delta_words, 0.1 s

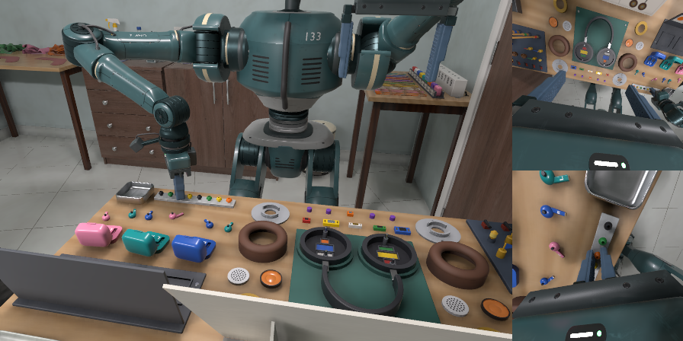R -185 446 722, -2 100 1, -35 -2 94, 12. L 187 100 499, 0 100 0, -99 0 17, 110. Base. Camera 1268, 0 47 88, 100 -1 0

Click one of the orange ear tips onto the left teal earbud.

R up 16 tipaway 0 close 6
